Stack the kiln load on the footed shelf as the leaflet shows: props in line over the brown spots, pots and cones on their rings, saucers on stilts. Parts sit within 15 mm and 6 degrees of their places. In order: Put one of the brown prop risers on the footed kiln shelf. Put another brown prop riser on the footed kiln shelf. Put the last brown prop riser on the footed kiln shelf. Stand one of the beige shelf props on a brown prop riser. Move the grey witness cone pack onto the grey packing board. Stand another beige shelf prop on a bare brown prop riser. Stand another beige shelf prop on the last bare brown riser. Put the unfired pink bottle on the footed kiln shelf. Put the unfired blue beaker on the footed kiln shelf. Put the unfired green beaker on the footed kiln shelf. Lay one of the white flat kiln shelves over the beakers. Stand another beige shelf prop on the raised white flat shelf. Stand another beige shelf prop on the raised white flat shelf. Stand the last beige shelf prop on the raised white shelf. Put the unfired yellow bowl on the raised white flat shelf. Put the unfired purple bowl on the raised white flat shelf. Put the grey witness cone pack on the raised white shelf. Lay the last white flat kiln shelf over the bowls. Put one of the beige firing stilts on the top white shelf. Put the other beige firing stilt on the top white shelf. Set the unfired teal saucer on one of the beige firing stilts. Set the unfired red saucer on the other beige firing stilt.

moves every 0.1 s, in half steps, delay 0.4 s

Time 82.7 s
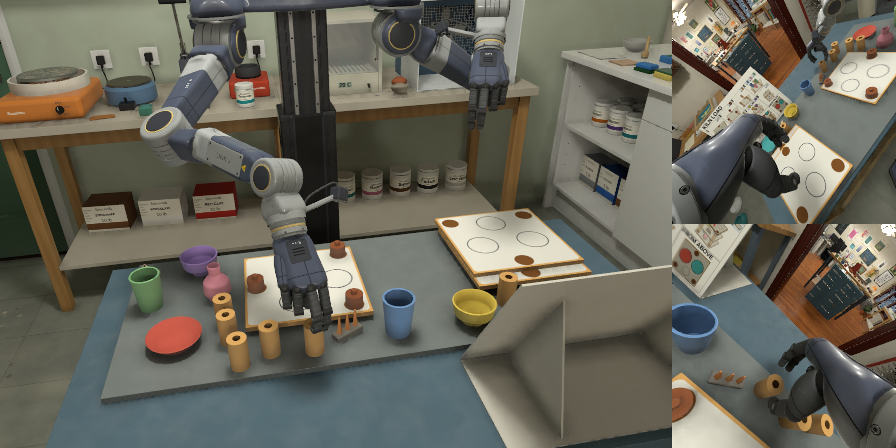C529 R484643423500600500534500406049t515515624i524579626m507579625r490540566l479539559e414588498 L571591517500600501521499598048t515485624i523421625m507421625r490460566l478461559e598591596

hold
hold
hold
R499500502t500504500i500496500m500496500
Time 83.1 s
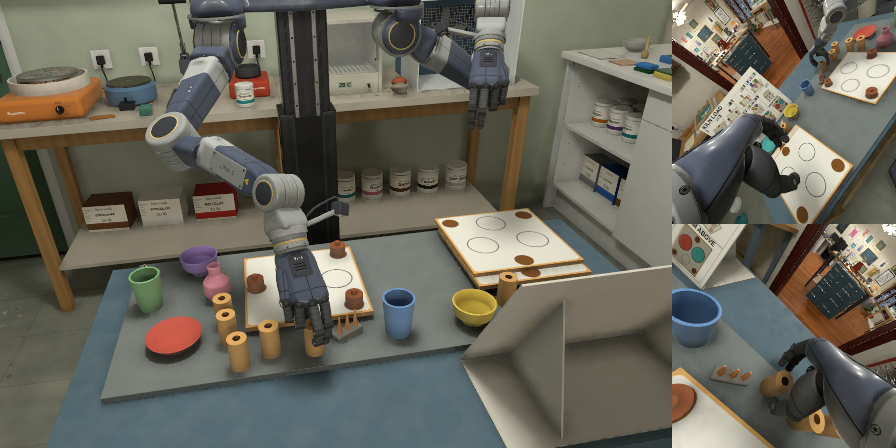C529 R485650423500600500534500406049t515515624i524579626m507579625r490540566l479539559e415591499 L571591517500600501521499598048t515485624i523421625m507421625r490460566l478461559e598591596

R499502502t500512500i500488500m500488500
Ri500488500m500488500
Rt500510500i500487500m500488500
Rt500497500i500494500m500498500
Rt500499500i500499499m500498499
Rt501507499i499499499m499497498r500500499l500500499
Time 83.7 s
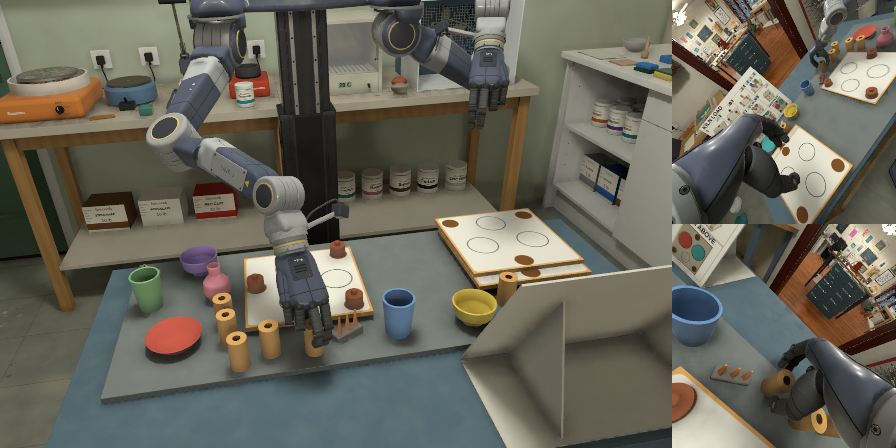C529 R485651423500600500534500406040t515519624i524574626m507574625r490540566l479539559e415591499 L571591517500600501521499598048t515485624i523421625m507421625r490460566l478461559e598591596

Rt501514497i499497499m499496498r500500497l500500498
R498494503t501515497i499495499m499495498l501500497
R499486504t501513497m500494498r500500497
R500478513t501510498i500494498m500493498r500500497l501501497
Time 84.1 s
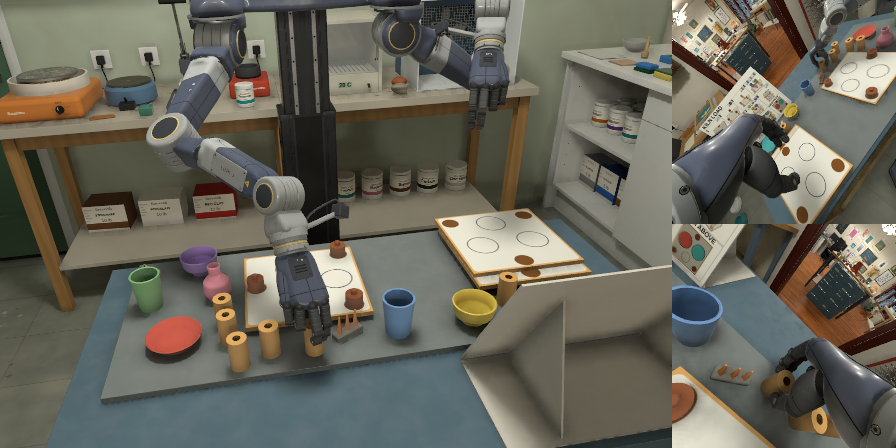C529 R485651423500600500534500406029t515521624i524565626m507567626r490540566l479539559e415591499 L571591517500600501521499598048t515485624i523421625m507421625r490460566l478461559e598591596

R501474526t500508499i500495499m500494499
R502470544t500509498m500494498r500500497l500500498e478496503
R507468560t501511498i499495499m500494498r500500497l500500498e475498506
R509470574t501513497i499494499m500493498l500500498e476506512
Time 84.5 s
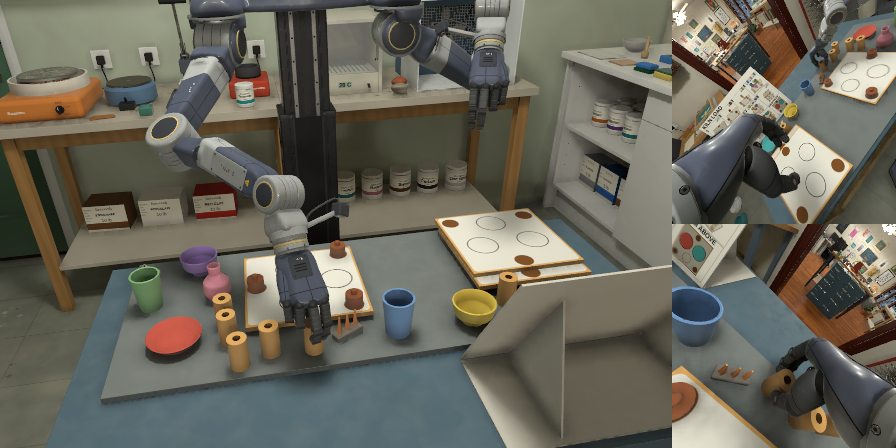C529 R485650423500600500534500406026t515525624i523566626m506567625r490540563l479539557e415591499 L571591517500600501521499598048t515485624i523421625m507421625r490460566l478461559e598591596

R511476588r499501498l500501498e478512516
R514480598502500501500e480516517
R515482601t501513497i499494498m500493497r500501498l500501499e487518518
R513486602r500501499l500501499e491518516
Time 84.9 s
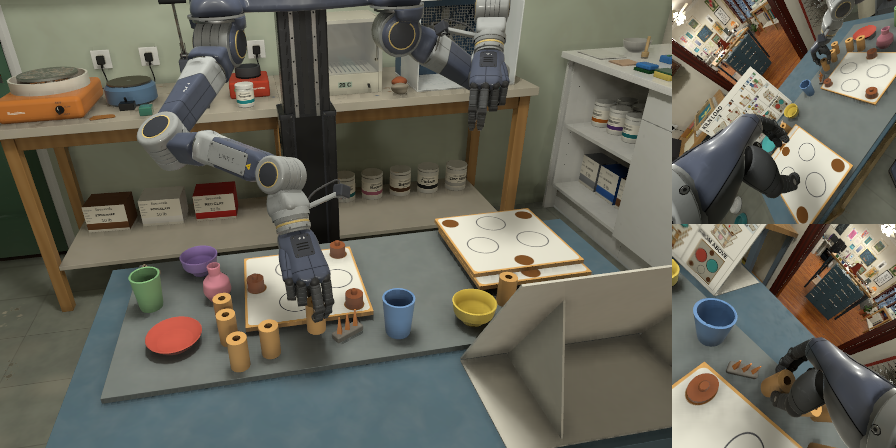C529 R486643432500600499534499406026t515524624i524565625m506566626r491540559l479539554e410591500 L571591517500600501521499598048t515485624i523421625m507421625r490460566l478461559e598591596

R513486602e498518513
R515488604e504518511
R515486601r500501499e508516509
R514488598e515516506
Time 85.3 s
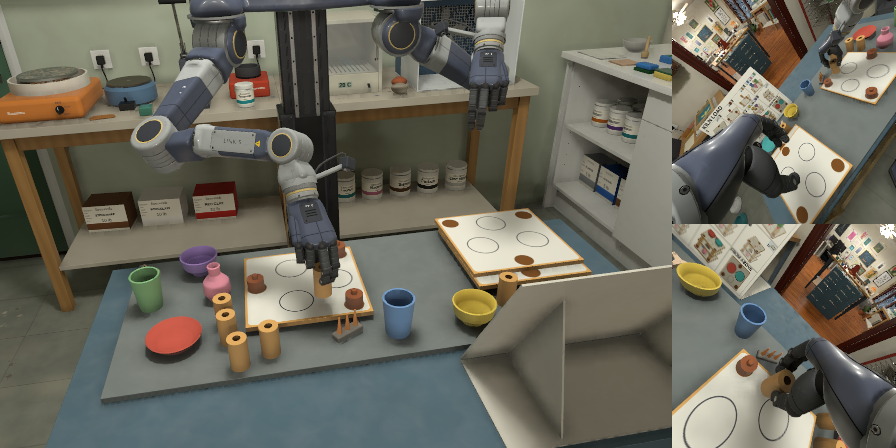C529 R489639452500600499534499406026t515524624i524564626m506566626r490541557l479540552e405595504 L570591517500600501521499598048t515485624i523421625m507421625r490460566l478461559e598591596

R512492591e519516504
R510494577e520514503
R507496560e519510502
R506498542
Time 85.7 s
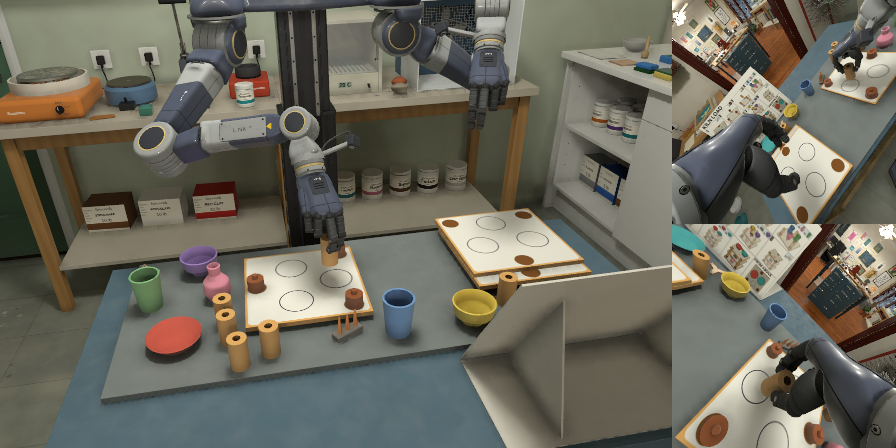C529 R492636474500600499534499406025t515524624i524564625m507566625r490542556l478541551e405599507 L571591517500600501521499598048t515485624i523421625m507421625r490460566l478461559e598591596

R502500527
R499500514
hold
hold
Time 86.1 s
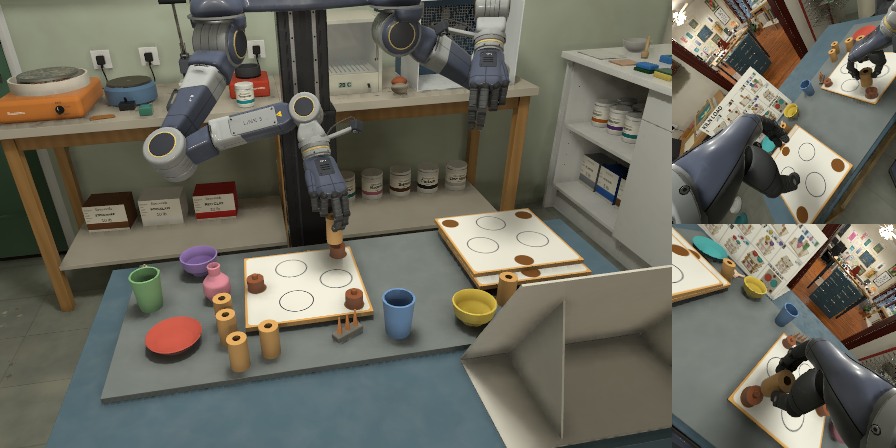C529 R494634491500600500534500406025t515524624i524564625m507566625r490542556l478541551e409602508 L571591517500600501521499598048t515485624i523421625m507421625r490460566l478461559e598591596

hold
R500504503
R500508503
R499516504
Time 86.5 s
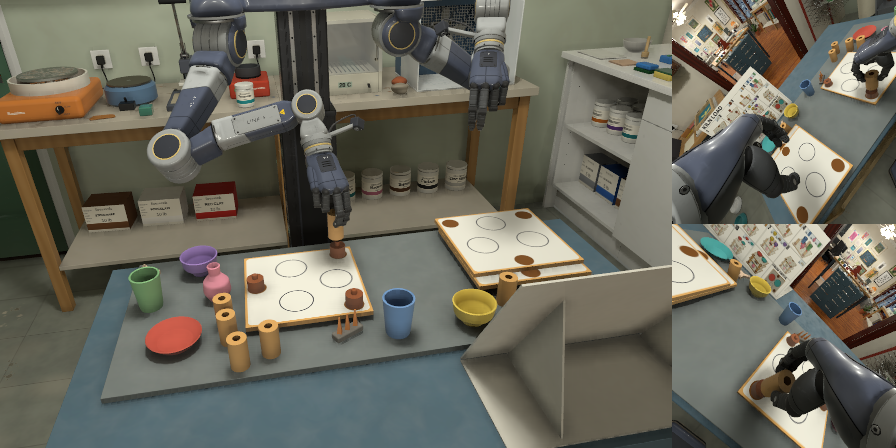C529 R495635494500600500534500406025t515524624i524564625m507566625r490542556l478541551e410603509 L571591517500600501521499598048t515485624i523421625m507421625r490460566l478461559e598591596

R498522503t502514497l500501500
R498520503
R499514502
hold
hold
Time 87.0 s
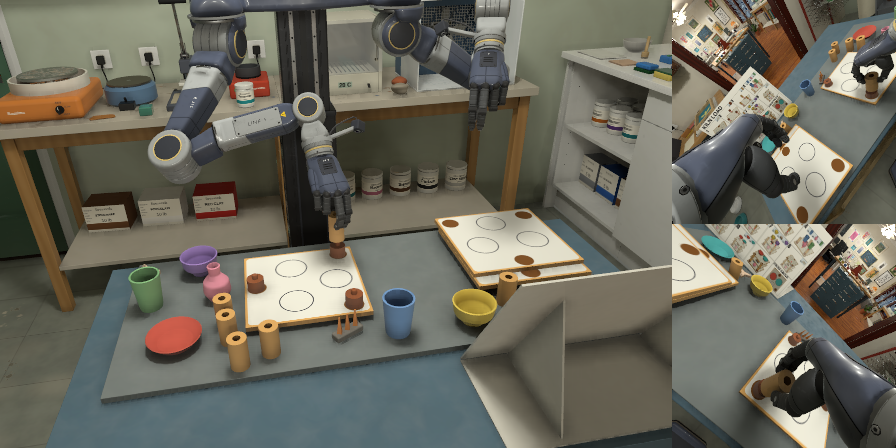C529 R495637495500600500534500406025t515524624i524564625m507566625r490542556l478541551e410603509 L571591517500600501521499598048t515485624i523421625m507421625r490460566l478461559e598591596

Rt501510498i499496499m500495499
R497498500t500504500i500499500m500498500
Rt500499500i500501500m500501500
R498498503t500498500i500502500m500502500
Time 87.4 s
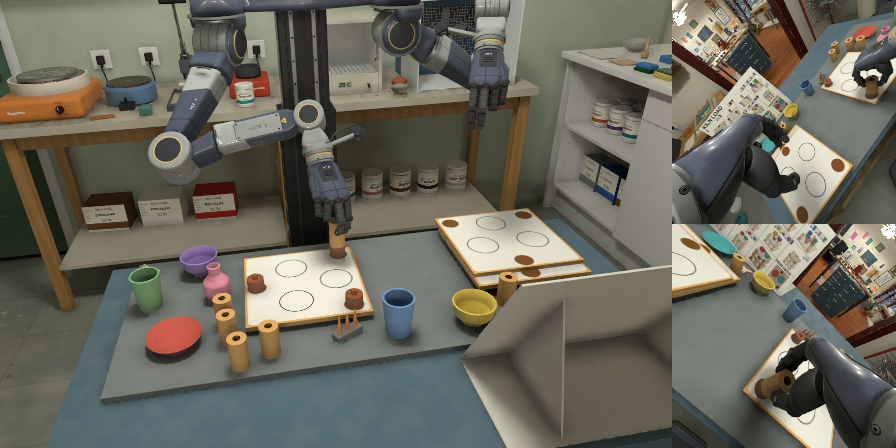C529 R495640495500600500534500406025t515524624i524564625m507566625r490543556l478542551e409605511 L571591517500600501521500598048t515485624i523421625m507421625r490460566l478461559e598591596

R498492503t500497500i500503500m500503500
R499486502t500496500i500504500m500504500
R497476500t500492500i500511500m500510500r500500503l501498502
R497466498t500495500i500510500r500499504l500499503e504484485
R491462488r500498507l500499504e498480483
R484464475r500499504l500499503
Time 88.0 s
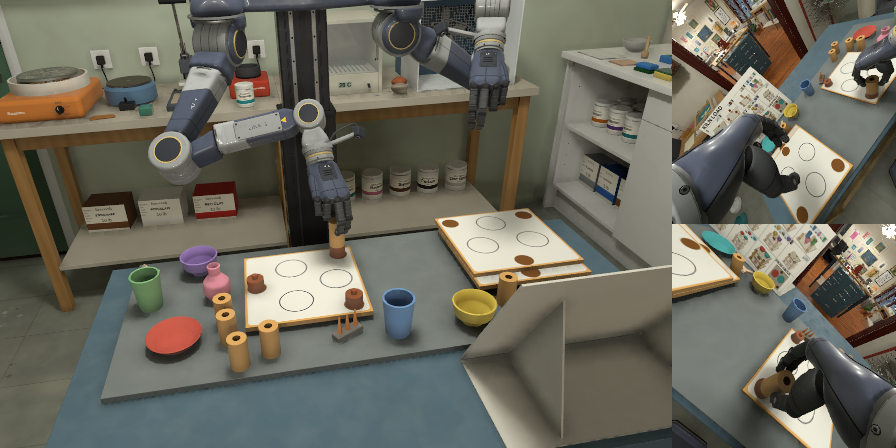C529 R495639495500600500534500406031t515522625i524566626m507569626r490543556l478542551e409604511 L571591517500600501521499598048t515485624i523421625m507421625r490460566l478461559e598591596

R474474458r500500504l501497504
R467484443r500500502l501498503
R461496428r500500502
R455508419r500500502l500500501e456484509
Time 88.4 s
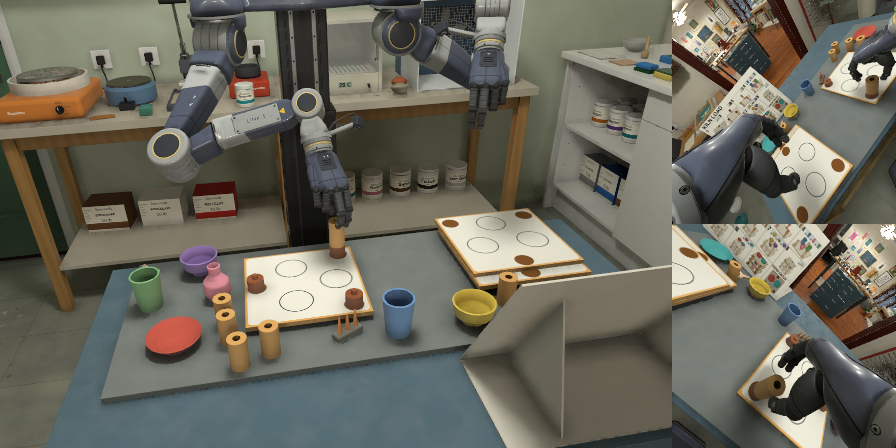C529 R495633493500600500534500406047t515516625i524577626m507578626r490541560l478541554e410602508 L571591517500600501521500598048t515485624i523421625m507421625r490460566l478461559e598591596

R454514418l500501501e459484512
R456514422r500499501e467488510
R465514434l500501501e477492508
R471512448
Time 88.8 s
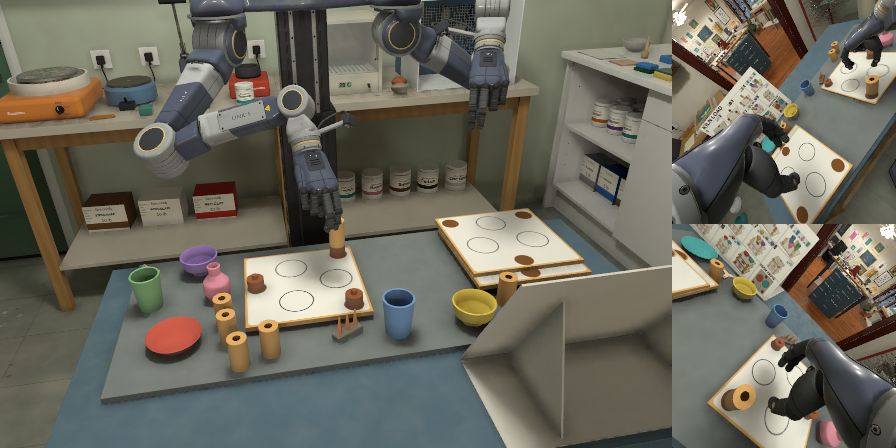C529 R488629481500600500534500406047t515515625i524578626m507578626r490541564l479538558e403599508 L571591517500600501521500598048t515485624i523421625m507421625r490460566l478461559e598591596

R479506464
R486502479
R492500491
hold
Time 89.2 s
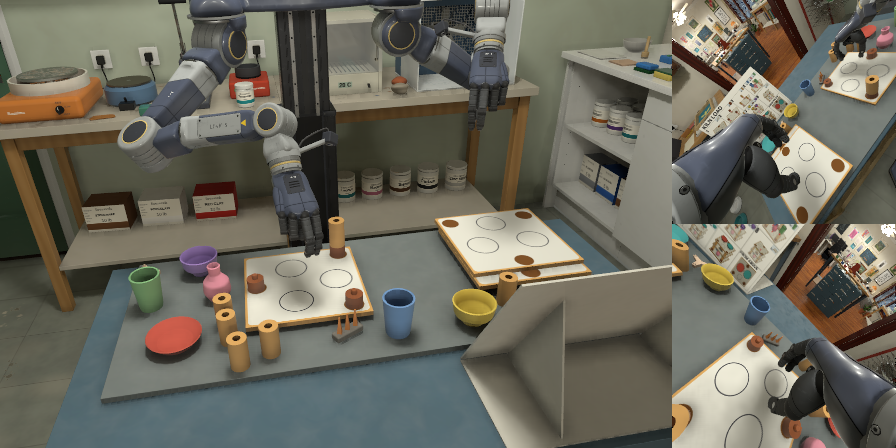C529 R480633464500600501534501406047t515515625i524578626m507578626r490540566l479539559e396596510 L570591517500600501521499598048t515485624i523421625m507421625r490460566l478461559e598591596

R499500502
hold
hold
hold
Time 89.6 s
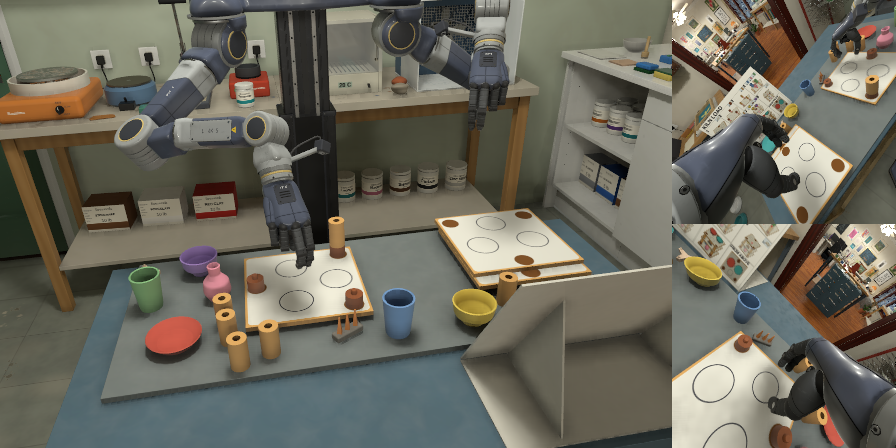C529 R477634458500600500534500406047t515515625i524578626m507578626r490540566l478539559e394595511 L570591517500600501521499598048t515485624i523421625m507421625r490460566l478461559e598591596

B500504500
B500515500
B500530500
B500542501
B500549501
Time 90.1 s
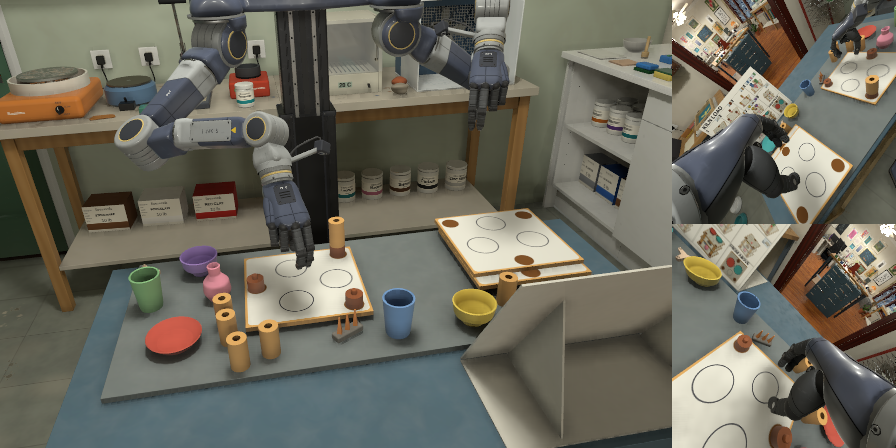C529 R477634458500600500534500406047t515515625i524578626m507578626r490540566l478539559e394595511 L570591517500600501521499598048t515485624i523421625m507421625r490460566l478461559e598591596

B500549501
B500542500
B500530500
B500515500
